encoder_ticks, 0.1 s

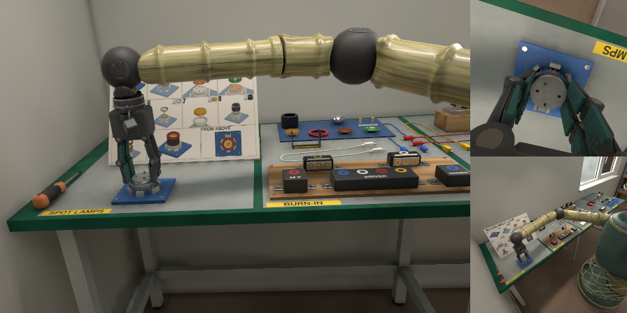R joints 99 -1 87 62 99 91 -78, 830 239 54, 0 0 -100, 62 79 0, 48. Torso joints 397. Base. Camera 62 479 367, 79 -51 -35, -56 -82 -7
3171,2034,3034,2758,3178,3084,1156,48,397,0,0,2048

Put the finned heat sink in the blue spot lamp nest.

3170,2034,3034,2758,3178,3083,1155,62,397,0,0,2048
